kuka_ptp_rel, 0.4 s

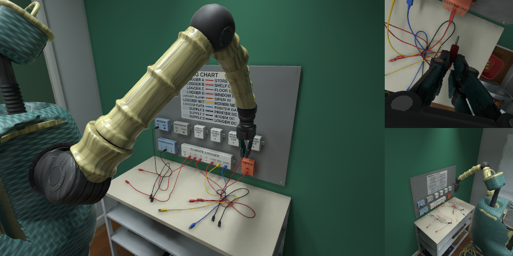R joints 146 27 1 99 -31 -42 3, 764 -437 290, 11 1 -99, 5 -100 -1, 11. Torso joints 709. Camera -180 -747 766, 79 52 -34, 54 -84 -2

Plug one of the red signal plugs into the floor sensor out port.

PTP_REL {A1 -3.90, A2 -0.37, A3 1.54, A4 -6.03, A5 1.64, A6 -2.12, A7 -0.54}
GRIP(0.0)
